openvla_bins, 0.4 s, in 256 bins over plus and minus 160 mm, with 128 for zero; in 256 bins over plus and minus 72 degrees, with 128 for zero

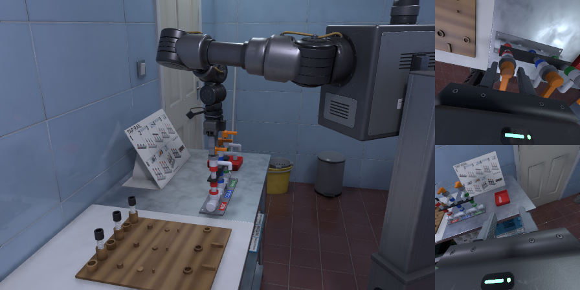R 474 -140 1574, -86 21 46, 39 -31 87, 48. L -14 16 1283, 0 94 33, 22 -32 92, 42. Camera 682, -1 -94 -33

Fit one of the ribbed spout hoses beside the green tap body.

128 128 128 128 128 128 111 116 108 116 128 129 130 97
